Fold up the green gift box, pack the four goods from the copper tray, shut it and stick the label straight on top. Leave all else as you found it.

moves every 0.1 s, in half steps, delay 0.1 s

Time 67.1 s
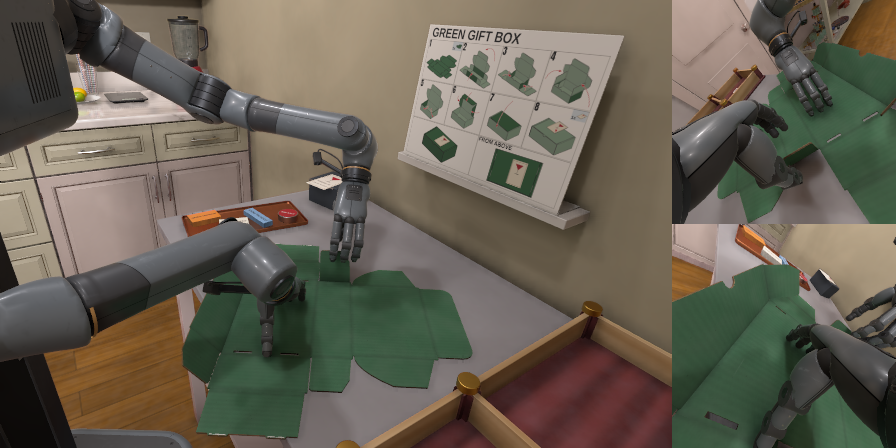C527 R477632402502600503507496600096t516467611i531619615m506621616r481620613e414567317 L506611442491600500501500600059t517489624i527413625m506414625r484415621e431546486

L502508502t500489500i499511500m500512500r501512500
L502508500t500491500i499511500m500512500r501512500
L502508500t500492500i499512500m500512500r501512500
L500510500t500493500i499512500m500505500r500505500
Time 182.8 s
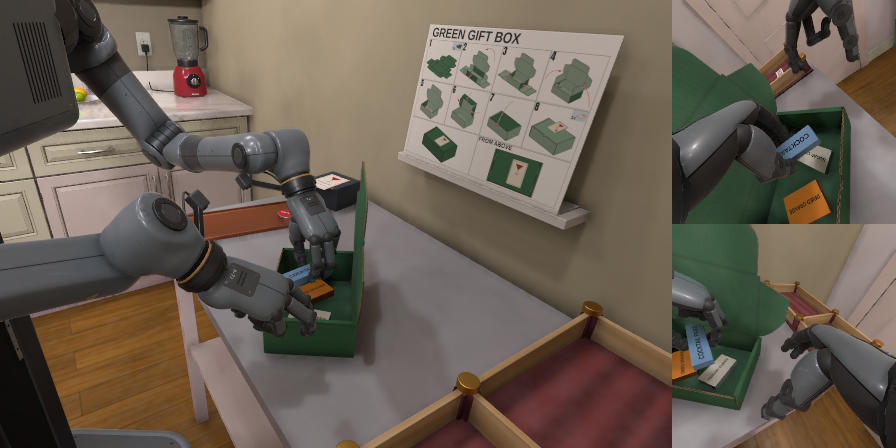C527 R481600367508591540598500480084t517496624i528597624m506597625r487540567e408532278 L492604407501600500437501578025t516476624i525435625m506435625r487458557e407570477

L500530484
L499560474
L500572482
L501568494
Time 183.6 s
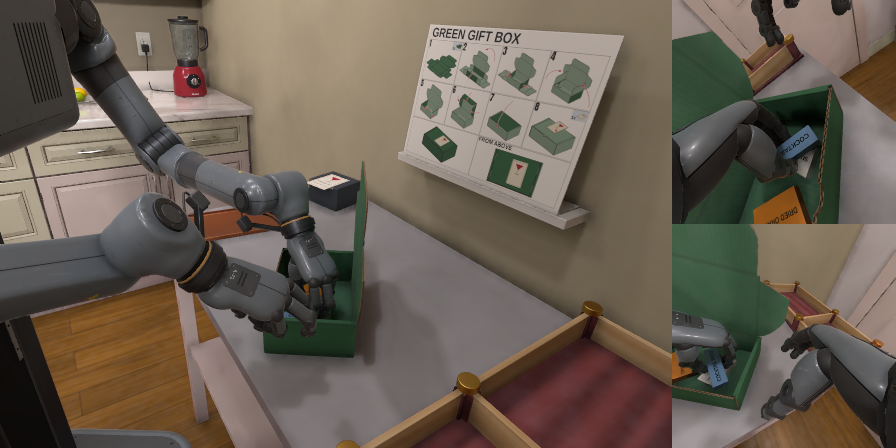C527 R481600367508591540598500480084t517496624i528597624m506597625r487540567e408532278 L492623403500600500437500578025t516477624i525435625m506435625r486457557e405572472

Lt500501500i500498500m500499500r500501500
Lt500502500i500498500m500498500
Lt500502500i500497500m500497500
Lt500505500i501493500m500493500r500500502
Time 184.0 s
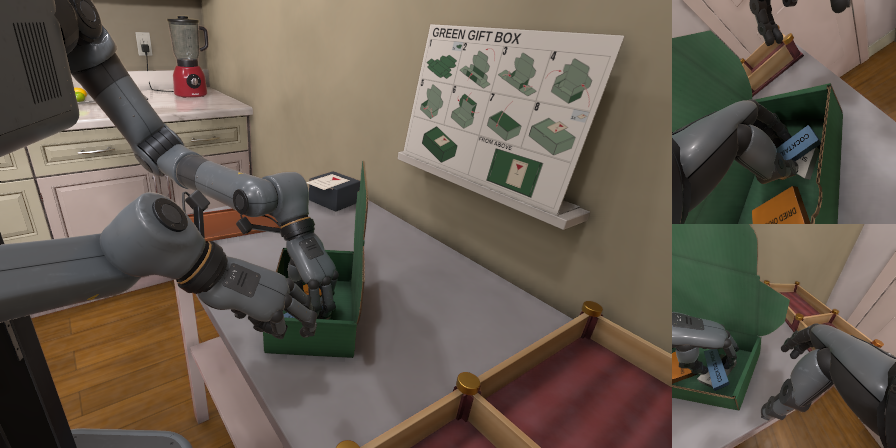C527 R481600367508591540598500480084t517496624i528597624m506597625r487540567e408532278 L492623403500600500437501578030t516479624i525432625m506433625r487458557e405572472

Lt501506500i501491500m500491500r500501505
Lt501503500r500501505
Lr500501506
Lr500501505
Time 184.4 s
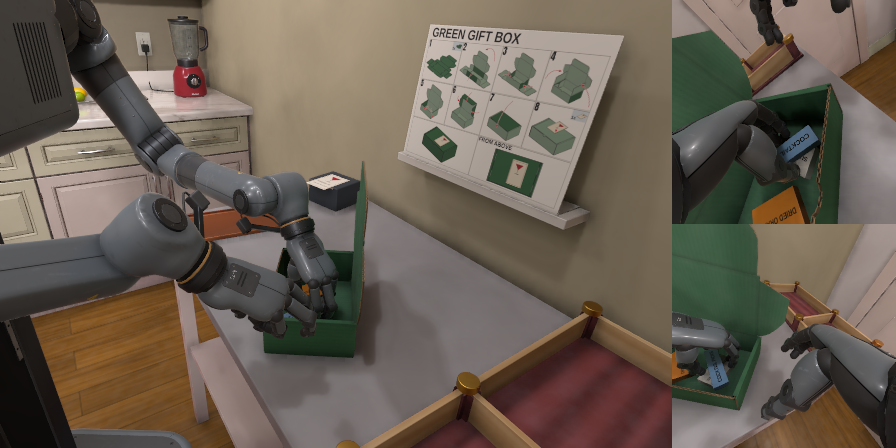C527 R481600367508591540598500480084t517496624i528597624m506597625r487540567e408532278 L492623403500600500437501578044t517483624i526423625m506424625r487459562e405572472

hold
Lr500500502
Lr500500501
Lr500500501
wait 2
L500476500
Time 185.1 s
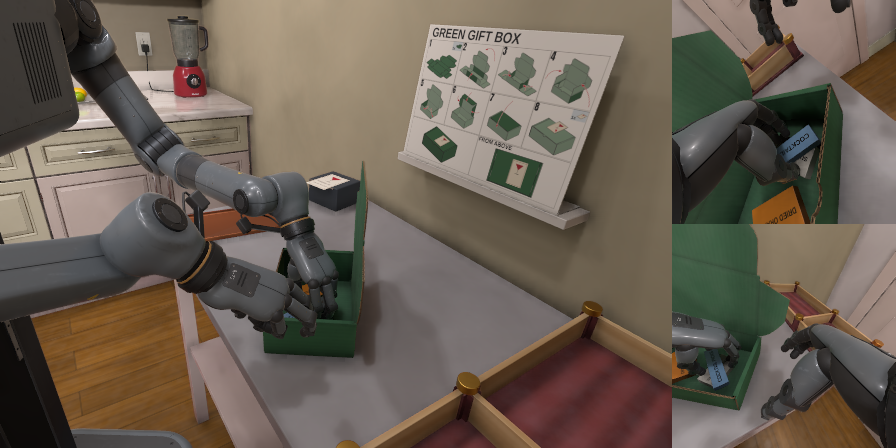C527 R481600367508591540598500480084t517496624i528597624m506597625r487540567e408532278 L492623403500600500437501578044t517483624i526423625m506424625r487460567e405572472

L500450500
L500440500
L497442506t500502500i500499500m500498500
L491444539491496493500t500507500i501493500m500492500
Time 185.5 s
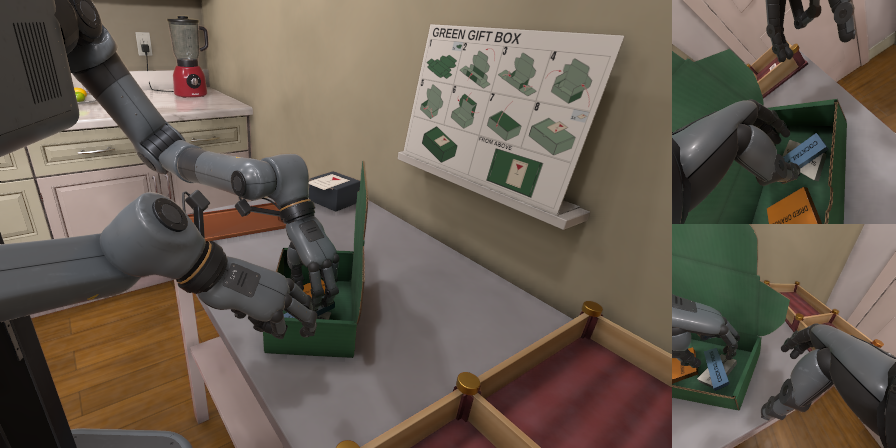C527 R481600367508591540598500480084t517496624i528597624m506597625r487540567e408532278 L492613403501600500437501578044t517483624i526423625m506424625r487460567e406571474

L482448576482492486500t500511500i501489500m500488500e431502554
L478468600480492483500m500491499e414498562
L478486610480492483500e414490562
L482496611482492484500
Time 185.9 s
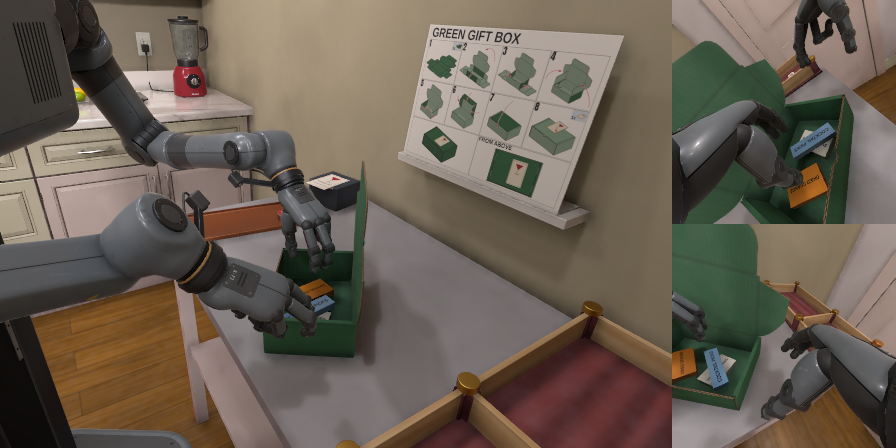C527 R481600367508591540598500480084t517496624i528597624m506597625r487540567e408532278 L489604420511599488434517573064t517493624i527413625m506413625r487460567e394571484

L484498609486492486500
L484498609489490489500
L484500609491490491500
L484500609493492495500e451466536
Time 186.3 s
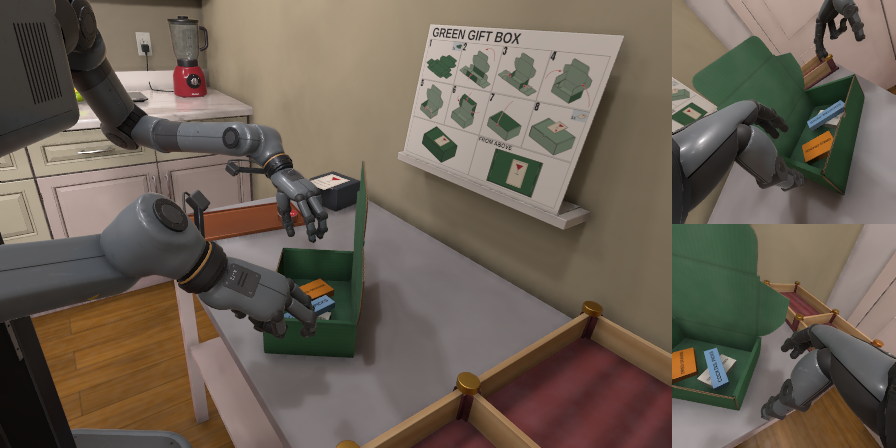C527 R481600367508591540598500480084t517496624i528597624m506597625r487540567e408532278 L486603447524595478431532565066t517494624i527412625m506412624r487460567e374563499

L483500609496492498500
L481504606500490500500
L477508604504490502500
L473510601505492507500
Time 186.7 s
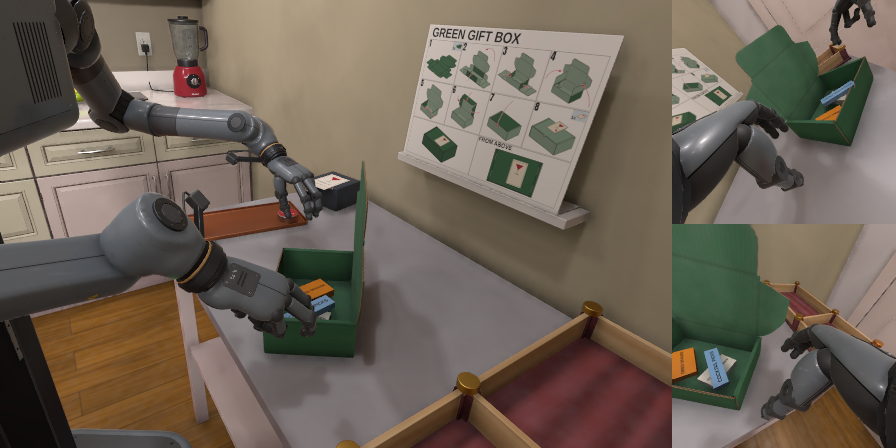C527 R481600367508591540598500480084t517496624i528597624m506597625r487540567e408532278 L482603468526594478428534560066t517494624i527412625m506412624r487460567e367558504

L471514601507492511500
L469514601510490513500
L470514599512490516500
L470516599514492520500
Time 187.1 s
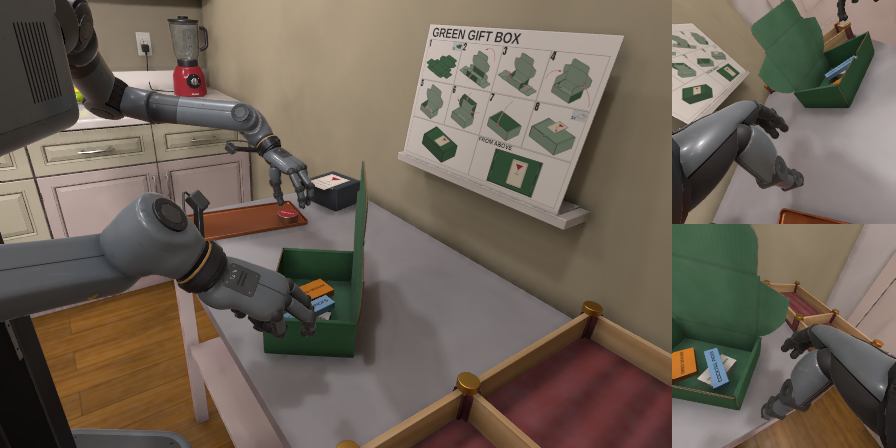C527 R481600367508591540598500480084t517496624i528597624m506597625r487540567e408532278 L475606491520597486421524557066t517494624i527412625m506412624r487460567e362551508

L472516599513492522500
L472514599515490522500
L473514591515490522500
L483508556
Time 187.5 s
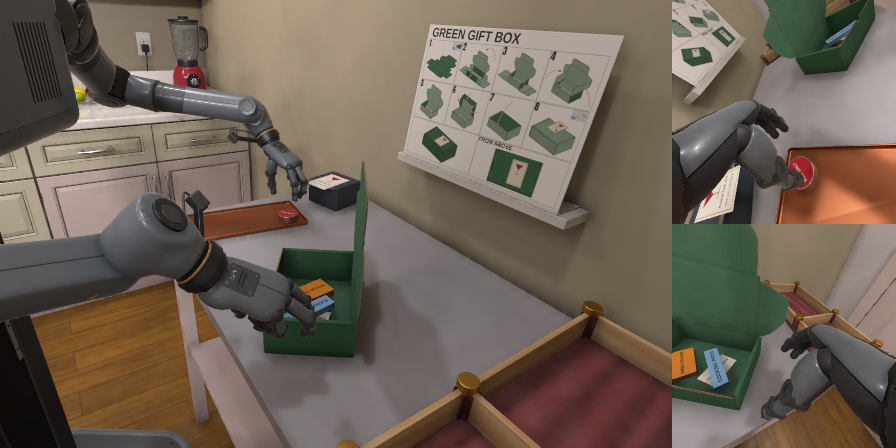C527 R481600367508591540598500480084t517496624i528597624m506597625r487540567e408532278 L468610513504600497415505553066t517494624i527412625m506412624r487460567e362545513

L496502520503498504500
hold
hold
hold
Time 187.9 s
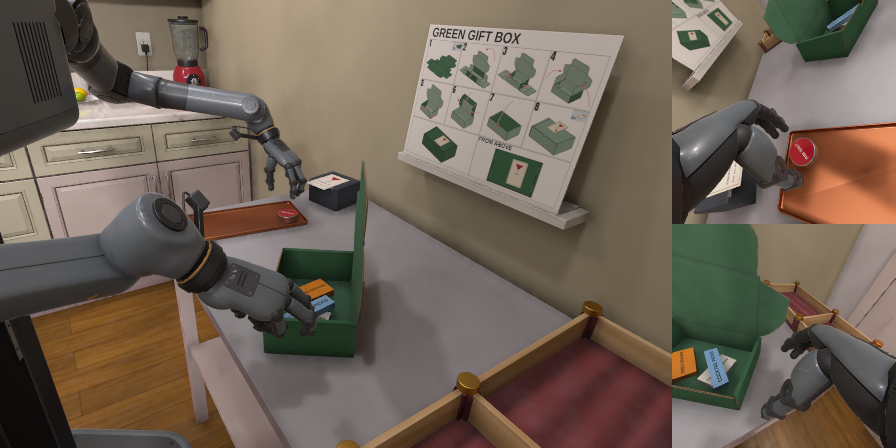C527 R481600367508591540598500480084t517496624i528597624m506597625r487540567e408532278 L467611518500600500414500551066t517495624i527412625m506412624r487460567e363543514

hold
L509532491t500501499m500499500
L518560484
L516562486t500501500
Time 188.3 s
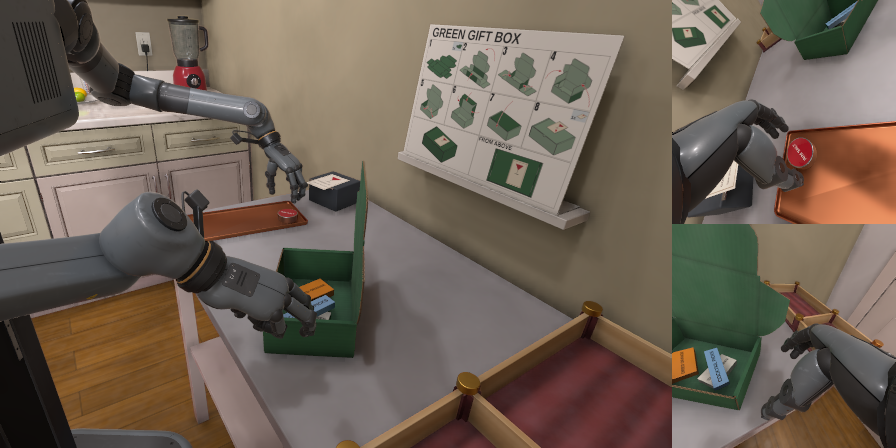C527 R481600367508591540598500480084t517496624i528597624m506597625r487540567e408532278 L469617516500600500414500551067t517495623i527412625m506412624r487460567e366546513

L509548493
L496530500
L485514506
L483510510
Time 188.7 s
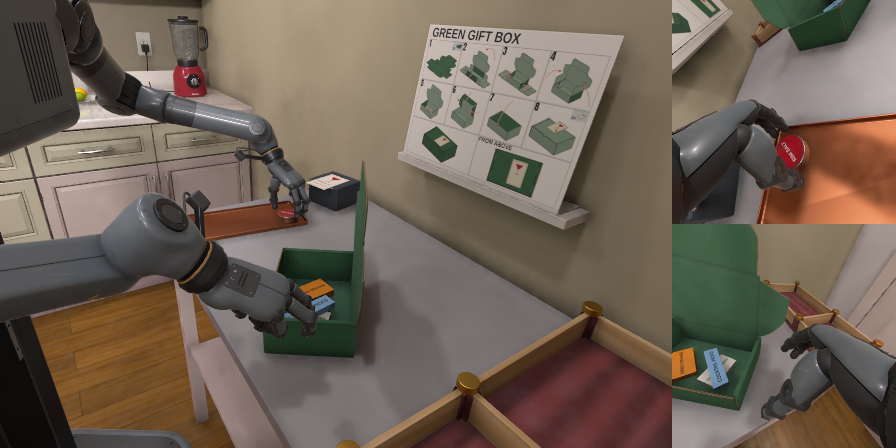C527 R481600367508591540598500480084t517496624i528597624m506597625r487540567e408532278 L469625516500600500414500551068t517496624i527412625m506411624r487460567e368549511

L487510508
L494514503
L498516500
L500510500
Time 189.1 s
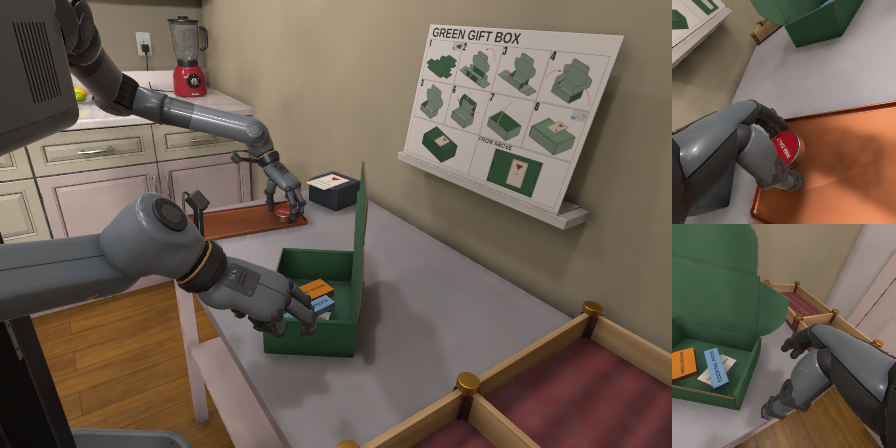C527 R481600367508591540598500480084t517496624i528597624m506597625r487540567e408532278 L467628517500600500414500551068t517496624i527412625m506411624r487460567e367550510

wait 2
Lt500498500m500503501
Lt500496500i500503500m500505501
Lt500496500m500505500
Lt500496500m500505500
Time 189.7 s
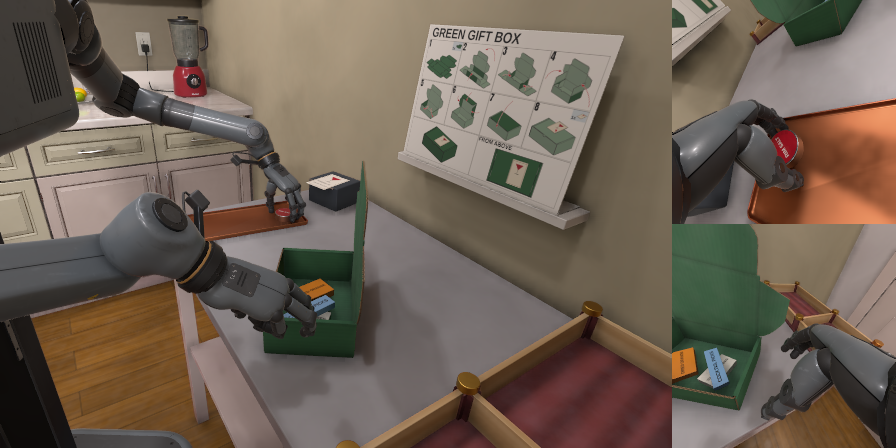C527 R481600367508591540598500480084t517496624i528597624m506597625r487540567e408532278 L467628517500600500414500551065t517494624i527412625m506413625r487460567e367550510

Lt500496500i500503500m500505500
Lt500496500m500505500
Lt500496500i500503500m500505500
Lt500496500i500503500m500505500
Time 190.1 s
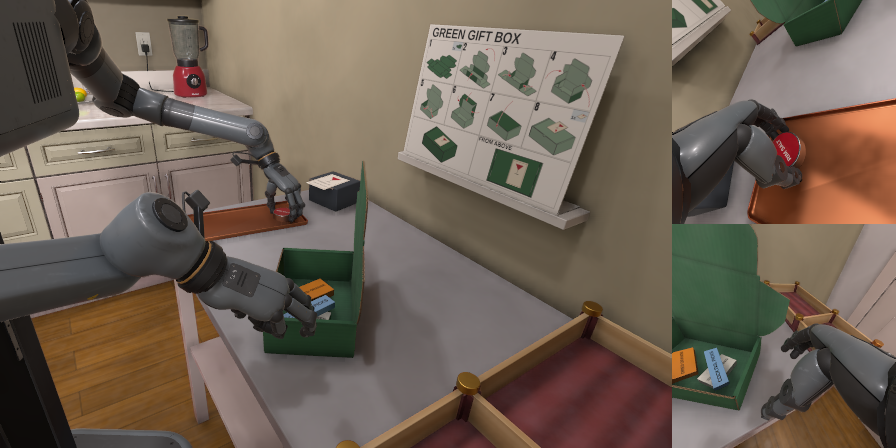C527 R481600367508591540598500480084t517496624i528597624m506597625r487540567e408532278 L467628517500600500414500551056t517490624i527416625m506419625r487460567e367550510

Lt500501500i500504500m500500499
Li500504500
Li500505500
Li500505500
Lt500499500i500501500
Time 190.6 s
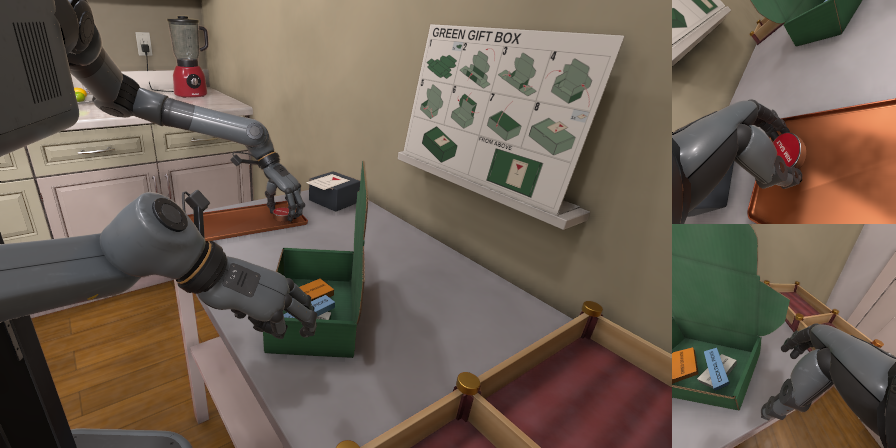C527 R481600367508591540598500480084t517496624i528597624m506597625r487540567e408532278 L467628517500600500414500551054t517490624i526421625m506420624r487460567e367550510

Lt500494499i500501499m500502500r500500499
Lt501490499i500502499m500503500r500500497
Li500503499
Li500506500m500504500r500500497
Lm500505500r500500497
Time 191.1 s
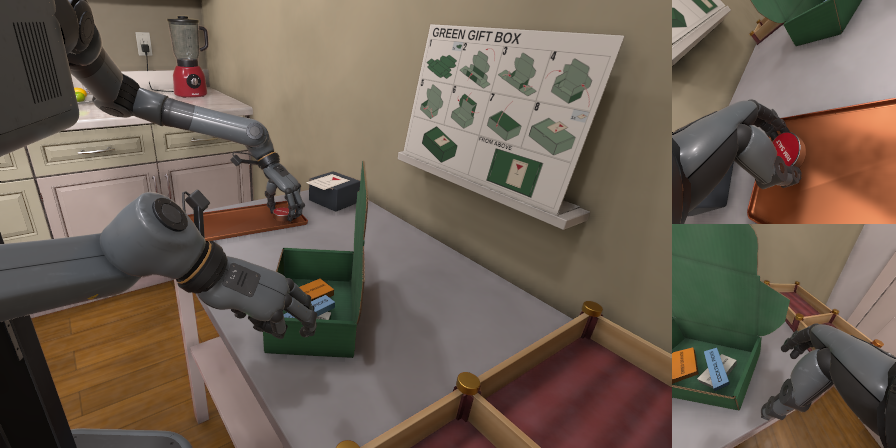C527 R481600367508591540598500480084t517496624i528597624m506597625r487540567e408532278 L467628517500600500414500551051t517488623i527420625m506420624r487460564e367550510

Lr500500497
L500498500t500492500r500500497
L500480500
L500458496m500503499r500499497
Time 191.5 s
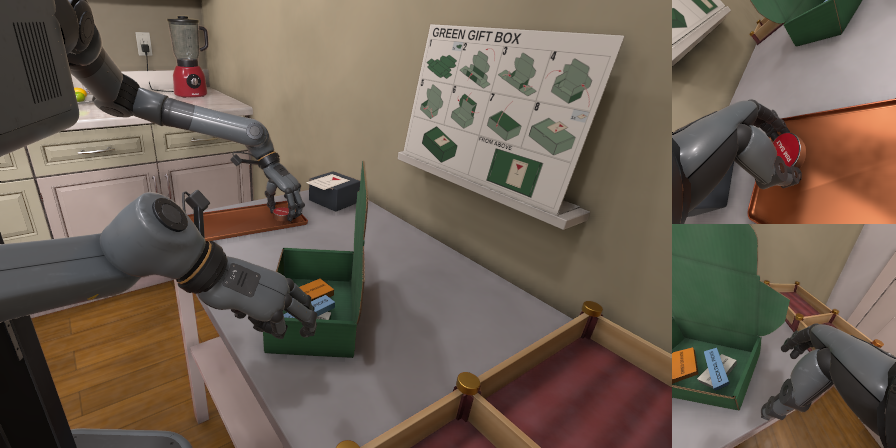C527 R481600367508591540598500480084t517496624i528597624m506597625r487540567e408532278 L467628517500600500414500551051t517489623i526422625m506421625r487460560e367550510

L502444468500498500500
L506442438500496500500
L516450421500496500500i500504499r500499498
L527462415500496500500
